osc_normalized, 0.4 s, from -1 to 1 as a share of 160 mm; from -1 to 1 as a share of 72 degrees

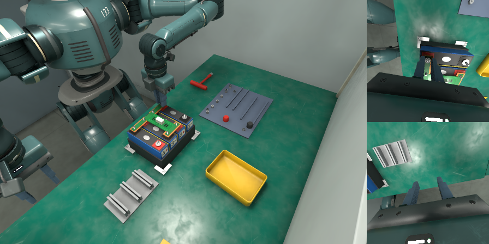R 400 -372 992, 0 0 -100, 8 -100 0, 46. L 347 49 927, 0 0 -100, 100 -4 0, 16. Base. Camera 791 -312 1425, -47 49 -73, 76 65 -4

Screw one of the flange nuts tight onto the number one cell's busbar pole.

[0.000, 0.000, 0.000, 0.000, 0.000, 0.000, 0.17, 0.003, 0.003, 0.001, 0.007, 0.002, 0.697, 0.71, 0.000, 0.000, 0.000]
